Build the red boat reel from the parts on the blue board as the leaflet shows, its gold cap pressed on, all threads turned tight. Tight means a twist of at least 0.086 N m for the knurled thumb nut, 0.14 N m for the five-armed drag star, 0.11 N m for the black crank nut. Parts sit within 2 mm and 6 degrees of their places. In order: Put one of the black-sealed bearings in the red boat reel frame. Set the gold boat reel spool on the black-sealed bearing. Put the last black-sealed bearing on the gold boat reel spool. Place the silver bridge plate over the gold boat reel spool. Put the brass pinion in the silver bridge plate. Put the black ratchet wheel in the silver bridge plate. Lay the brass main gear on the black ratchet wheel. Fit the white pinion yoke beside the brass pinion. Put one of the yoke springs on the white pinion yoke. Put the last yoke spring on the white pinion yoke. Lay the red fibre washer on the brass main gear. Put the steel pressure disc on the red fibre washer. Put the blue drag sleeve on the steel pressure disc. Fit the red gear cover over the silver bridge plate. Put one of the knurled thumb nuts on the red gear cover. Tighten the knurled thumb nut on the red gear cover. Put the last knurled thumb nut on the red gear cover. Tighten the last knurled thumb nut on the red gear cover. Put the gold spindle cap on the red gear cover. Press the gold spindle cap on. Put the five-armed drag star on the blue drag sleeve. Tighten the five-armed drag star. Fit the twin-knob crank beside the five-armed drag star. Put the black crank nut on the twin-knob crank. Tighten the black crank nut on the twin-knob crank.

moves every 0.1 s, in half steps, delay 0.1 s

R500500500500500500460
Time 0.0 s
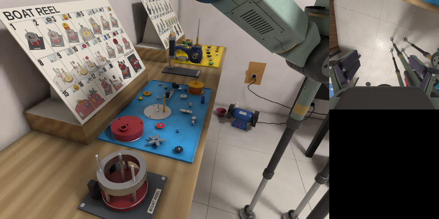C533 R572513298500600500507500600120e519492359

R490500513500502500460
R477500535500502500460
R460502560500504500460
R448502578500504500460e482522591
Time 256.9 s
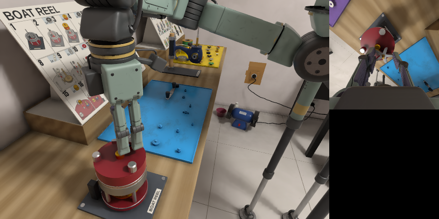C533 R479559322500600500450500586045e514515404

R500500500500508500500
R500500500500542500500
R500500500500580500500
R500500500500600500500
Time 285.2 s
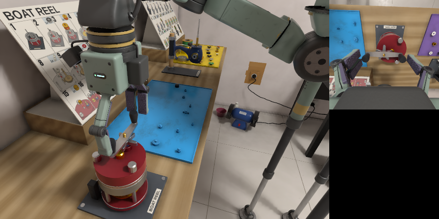C533 R480555322500600500471500404112e517503403

hold
hold
R501474503
R501446505500498500500
R508428523500490500500e515478511
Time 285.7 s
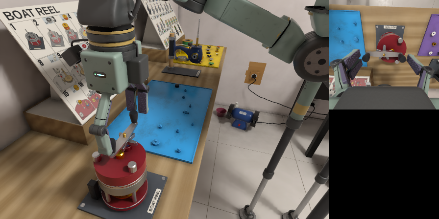C533 R480553322500600500471500404112e517502403

R512430544500482500500e521484528
R516456567500474500500
R523486583500466500460
R526508591501462498460
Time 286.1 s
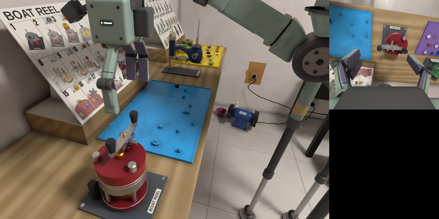C533 R482540331499600500483500401112e522499410

R525520593501462498460
R525526593501462498460
R525530593501464498460
R526536594501464498460e553532575
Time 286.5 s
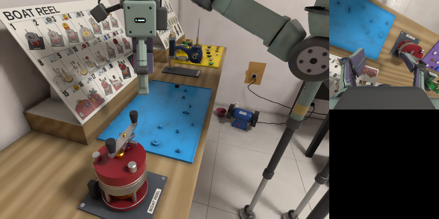C533 R488543351500600500511500401092e530505427

R526540591500462500460e565518570
R524540590500462500460e574508564
R526542594501462498466e578512561
R526542594501462498500e573526557
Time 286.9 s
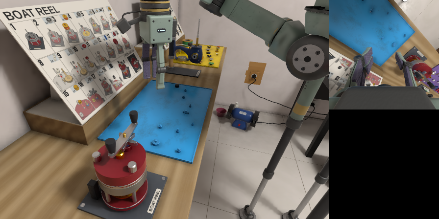C533 R493551371499600499539500408055e544510443

R524540590500464500500e576522549
R525540593500464500500e584518547
R526540594503462499500e576526540
R525542593503462499500e572538535
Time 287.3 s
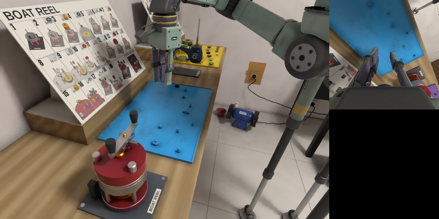C533 R499560391500600499562500422031e562514455

R523542592500462500500e573538529
R525540593500462500500e582514522
R526538591502462501500e576512516
R526540594503462499500e570528515
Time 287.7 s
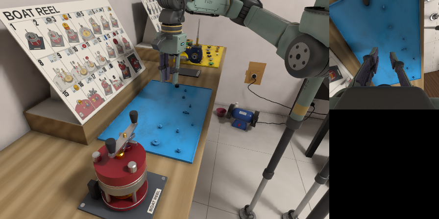C533 R504569411500600499582500443031e579521461

R526542591501462498500
R526544591500464500500
R523542588502464501500
R519538571502470501500
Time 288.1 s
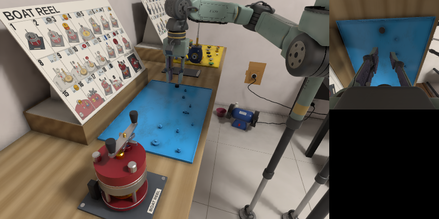C533 R510578431500600499595500467031e593529464

R512530546501480498500
R507518525501490498500
hold
R500500500502500501500
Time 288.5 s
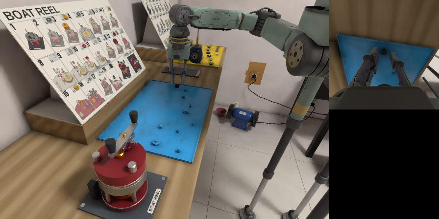C533 R513585443500600499599499483031e600533464

hold
R500502500
R500510500
R500518500
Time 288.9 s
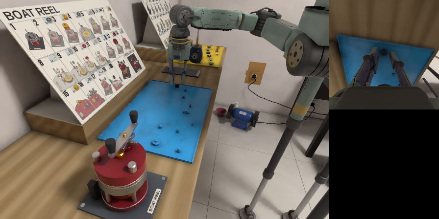C533 R513585443500600500599500483031e600533464

R500520500
R500518500
R500510500
hold
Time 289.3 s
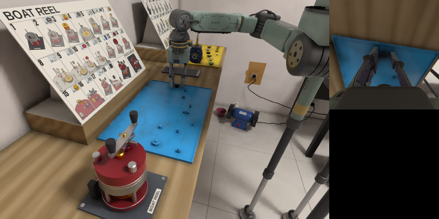C533 R513589443500600500599500483031e600535464

hold
R500500500500500500470
hold
hold
hold
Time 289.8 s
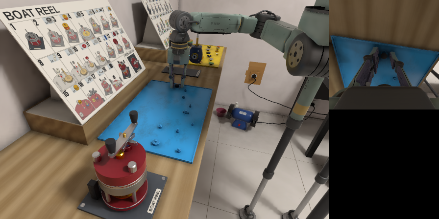C533 R513589443500600500599500483027e600535464

hold
hold
hold
hold
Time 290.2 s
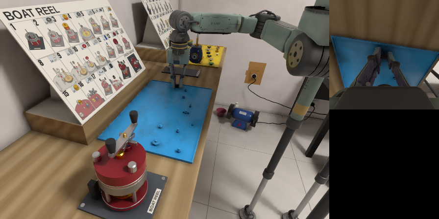C533 R513589443500600500599500483016e600535464

hold
hold
R499474497500498500500
R500446493500496500500
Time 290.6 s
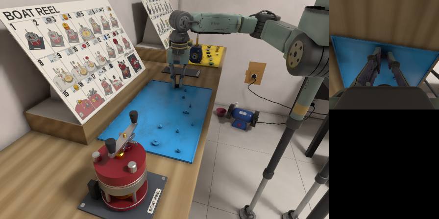C533 R513589443500600500599500483016e600535464

R496428479500490500500
R489424463500480500500
R481430441500466500500e465438493
R478442422498456499500e455436490
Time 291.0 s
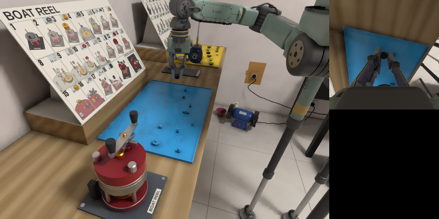C533 R512575438500600500600500491016e597528464

R476456410498452499500
R474466406500448500500
R474472406500448500500
R474470402498446499500
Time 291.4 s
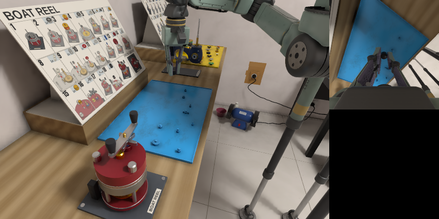C533 R506565420500600501596500527016e585518462

R473472403498446499500
R473470403500446500500
R472470405500448500500
R473470403497448501500
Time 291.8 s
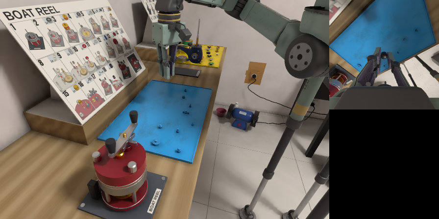C533 R501558399500600501578499563016e567515457

R473472403497446501500
R475472404500446500500
R475470404500448500500
R472470401499446502500
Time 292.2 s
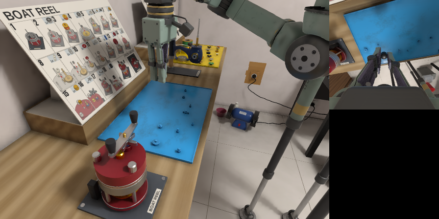C533 R495552378501600500547499588016e549512447

R472472405499448502500
R473470403499446502500
R475470404500448500500
R473472403500446500500
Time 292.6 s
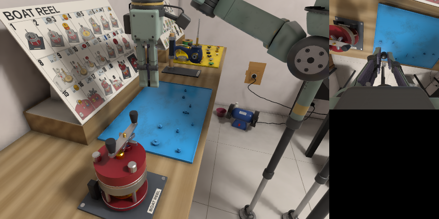C533 R489545356500600500508500600016e532509432

R472482401499446502500
R474494402499446502500
R475520411499450502500
R477544420499454502500
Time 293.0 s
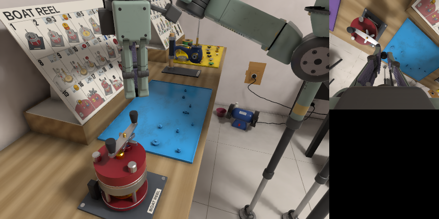C533 R483541335500600501468500595016e519508413

R482552443499468502500e476522461
R490544469499484502500e491506483
R498526487497492501500e499498497
R499508497
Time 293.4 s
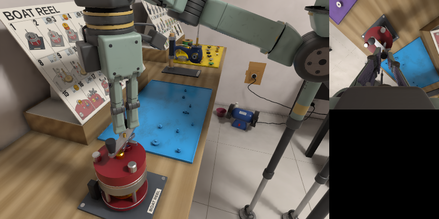C533 R479551322500600501445499584016e514512403

hold
hold
R500504500
R499510502
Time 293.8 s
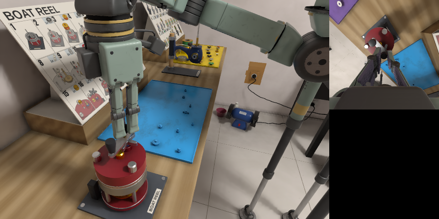C533 R479552322500600500444500583016e514511403

R499514502
R500512500
R500508500
hold
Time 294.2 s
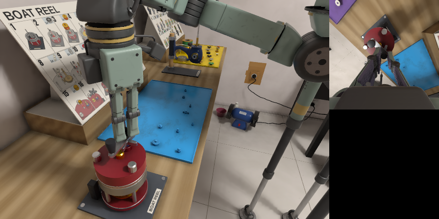C533 R479554322500600500444500583016e514513403

hold
R500502500500544500500
R500502500500586500500
R500502500500602500500
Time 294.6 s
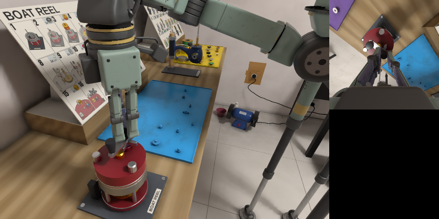C533 R479554322500600500464500593016e514512403

R500502500500604500500
R500502500500604500500
R500502500500602500500
R500502500500604500500
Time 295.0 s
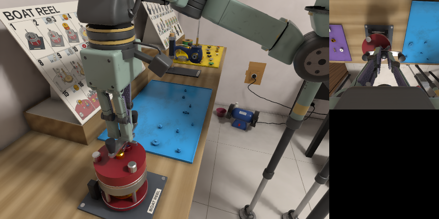C533 R480554322500600500539500592016e516507404

R500502500500602500500
R500502500500604500500e502498501
R500502500500604500500
R500502500500604500500e499504502
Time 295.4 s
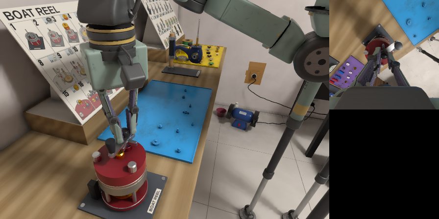C533 R480554322500600500592500539016e517503403

R500502500500602500500e498506503
R500502500500602500500
R500502500500604500500e499504502
R500502500500602500500
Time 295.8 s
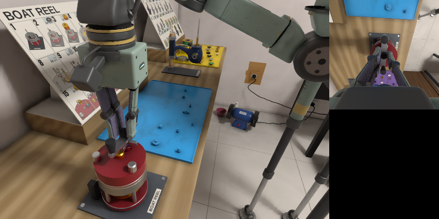C533 R480554322500600500593500463016e517502403

R500502500500602500500e502498501
R500502500500604500500e497508501
R500502500500604500500
R500502500500606500500e499504502
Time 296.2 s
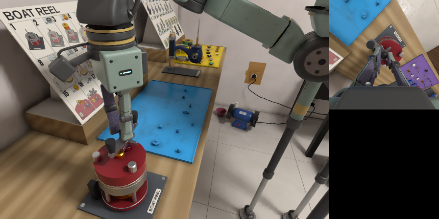C533 R480554322500600500542500409016e517503403

R500502500500604500500e497508501
R500502500500602500500
R500502500500604500500e499504502
R500502500500602500500e496508500
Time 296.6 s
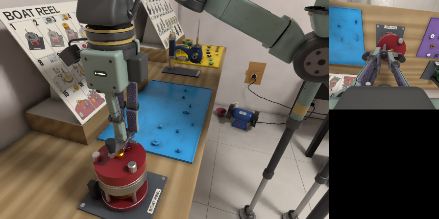C533 R480554322500600500467500405016e518502403

R500502500500604500500e500500500
R500502500500604500500e499504502
R500502500500604500500
R500502500500604500500e505486499
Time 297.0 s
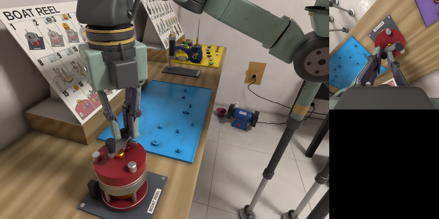C533 R479554322500600500410500456016e517503403

R500502500500594500500
R500502500500560500500
R500502500500522500500
hold
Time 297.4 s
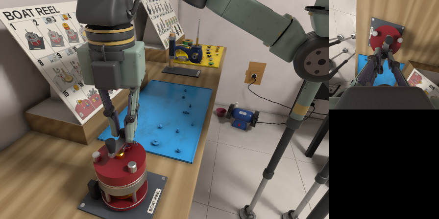C533 R479554322500600500401500510016e519499403

hold
R500502500500498500510
R500502500500498500506
hold
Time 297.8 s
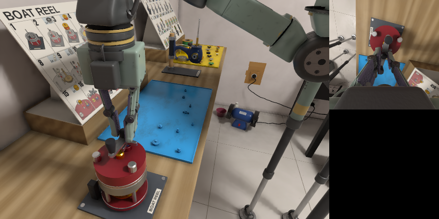C533 R479554322500600500401500510017e519499403

hold
R500500500500492500500
R500500500500454500500
R500500500500414500500
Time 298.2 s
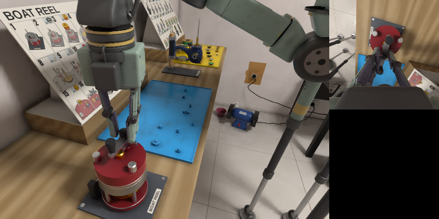C533 R479555322500600500400500504022e519500403

R501500498500396500500
R501500498500394500500
R501500498500392500500
R500500500500394500500
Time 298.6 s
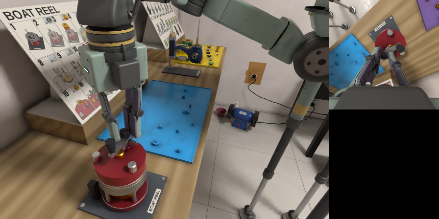C533 R480555322500600500425500433022e516505403

R500500500500390500500e488532500
R500500500500392500500
R500500500500394500500
R500500500500392500500
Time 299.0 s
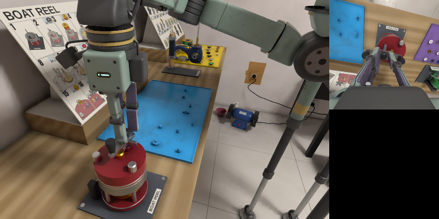C533 R479554322500600500507500400022e514512403

R502500501500392500500e502496501
R500500500500392500500
R500500500500394500500
R500502500500394500500e502496501
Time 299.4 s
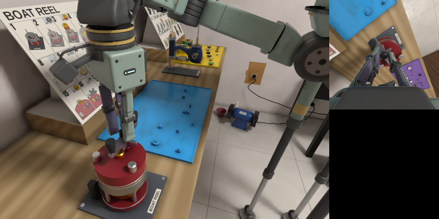C533 R480554322500600500570500429022e514512403

R500500500500392500500
R502498501500394500500
R500502500500394500500e502498504
R499500502500392500500e505486503
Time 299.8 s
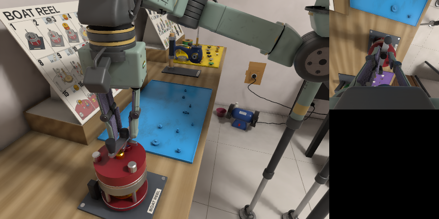C533 R480555322500600500599500511022e514513403

R499498502500392500500
R500500500500392500500e502496501
R498502499500390500500e503490502
R500500500500394500500
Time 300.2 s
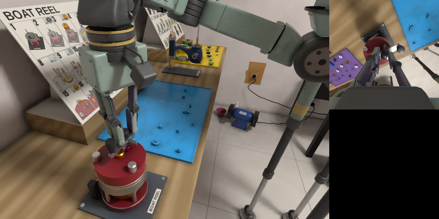C533 R479555322500600500568500573022e514512403

R500500500500392500500e497510498
R500500500500392500500e503492499
R498498499500390500500
R500498500500398500500
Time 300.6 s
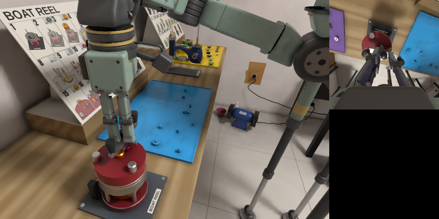C533 R479554322500600500495500600022e514512403

R500502500500426500500
R500502500500460500500
R500500500500484500500
hold
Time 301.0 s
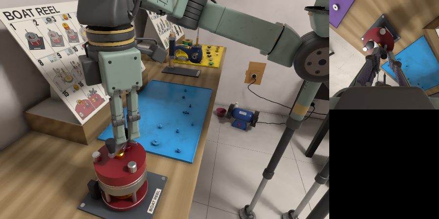C533 R479555322500600500450500587022e513514403

hold
R500500500500500500478
hold
hold
hold
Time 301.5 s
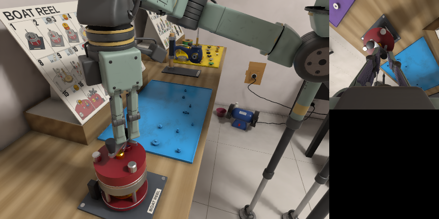C533 R479555322500600500449500586018e513515403

hold
hold
R500500500500508500500
R500500500500546500500
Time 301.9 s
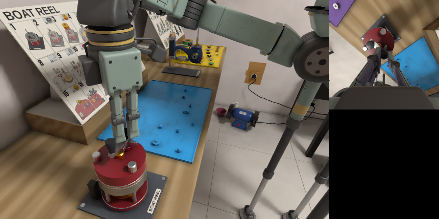C533 R479555322500600500449500586016e513515403

R500500500500586500500
R500500500500606500500
R500500500500610500500
R500500500500612500500
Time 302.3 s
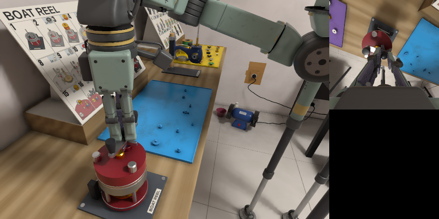C533 R479555322500600500500500600016e514511403

R500500500500608500500
R500500500500612500500
R500500500500612500500
R500500500500610500500e507480500
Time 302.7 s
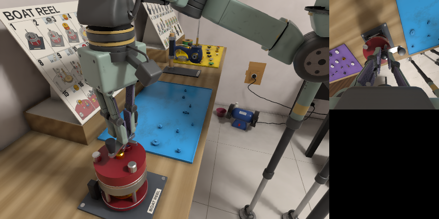C533 R480555322500600500580500560016e517504404

R500500500500612500500e503492499
R500500500500614500500
R500500500500612500500e500502500
R500500500500610500500
